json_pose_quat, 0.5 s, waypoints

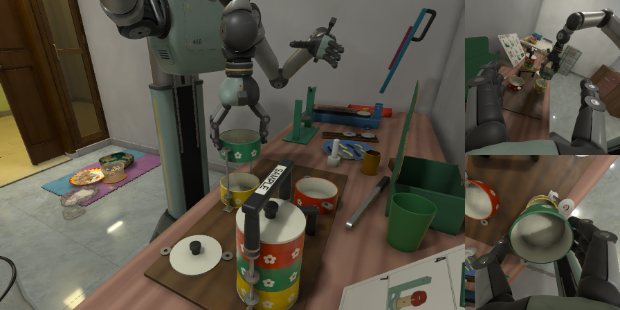R 490 -212 886, -1 -1 -100, -59 -81 1, 96, tips 0 -59 145, 23 49 147, 0 55 146, -23 52 147. L 437 190 1062, 36 -93 -7, -89 -37 28, 126, tips 0 76 145, 23 -74 147, 0 -74 147, -23 -74 147. Camera 904 -617 1107, -67 62 -41, 69 73 -2
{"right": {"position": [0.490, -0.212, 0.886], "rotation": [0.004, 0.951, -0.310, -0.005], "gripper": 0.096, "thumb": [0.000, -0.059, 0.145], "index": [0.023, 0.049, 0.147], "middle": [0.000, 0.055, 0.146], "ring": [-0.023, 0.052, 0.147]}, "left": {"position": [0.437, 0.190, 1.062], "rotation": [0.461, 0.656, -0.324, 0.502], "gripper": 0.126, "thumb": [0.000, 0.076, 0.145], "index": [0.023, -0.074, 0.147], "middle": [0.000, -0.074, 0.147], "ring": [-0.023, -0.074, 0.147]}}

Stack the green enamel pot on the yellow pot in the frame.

{"right": {"position": [0.489, -0.211, 0.862], "rotation": [0.004, 0.951, -0.310, -0.004], "gripper": 0.082, "thumb": [0.000, -0.040, 0.146], "index": [0.023, 0.042, 0.147], "middle": [0.000, 0.039, 0.147], "ring": [-0.023, 0.040, 0.147]}}
